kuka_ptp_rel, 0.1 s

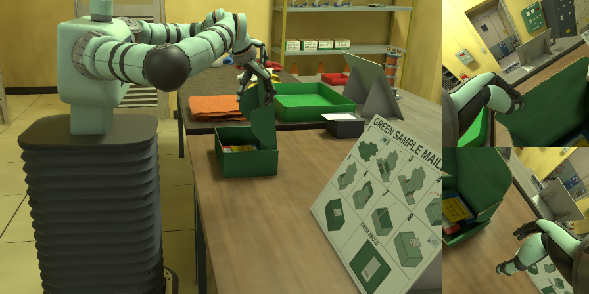R joints 71 74 -47 120 107 -99 80, 463 -215 272, -17 -4 -98, 96 22 -17, 66, tips 13 0 105, 18 79 106, 3 78 105. L joints 77 54 -51 120 73 -94 116, 524 67 314, 22 -33 -92, -97 -5 -22, 0, tips 13 -33 104, 18 -42 105, 2 -42 104. Torso joints 254. Base. Camera 298 -1347 564, 6 93 -35, 100 -7 0

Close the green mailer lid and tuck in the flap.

R: PTP_REL {A1 4.42, A2 -3.84, A3 -2.99, A4 -4.00, A5 3.21, A6 -3.67, A7 3.21}
L: PTP_REL {A1 -1.84, A2 0.11, A3 -0.87, A4 4.04, A5 -5.68, A6 -1.64, A7 2.86}
